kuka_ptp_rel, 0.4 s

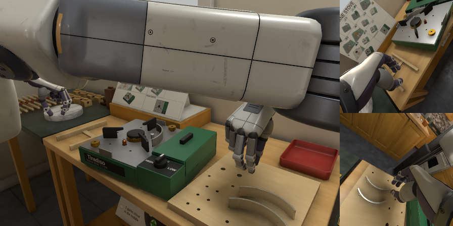R joints 44 80 -51 95 105 -114 -141, 341 -478 913, -2 1 -100, -93 38 2, 14, tips 15 33 124, 24 61 125, 6 61 125, -10 40 66, -21 39 59. L joints 89 70 -105 131 64 -43 25, 430 185 918, -1 0 -100, -71 70 0, 24, tips 15 -28 124, 24 -67 125, 6 -67 125, -10 -40 66, -22 -39 60. Torso joints 691. Base. Camera -119 -509 1186, 85 40 -34, 41 -91 -3

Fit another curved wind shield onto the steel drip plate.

R: PTP_REL {A1 -4.54, A2 0.05, A3 -2.30, A4 -2.68, A5 -4.38, A6 5.13, A7 -8.14}
R: GRIP(13.7)
L: PTP_REL {A1 -0.01, A2 0.16, A3 0.00, A4 0.16, A5 -0.07, A6 0.00, A7 0.01}
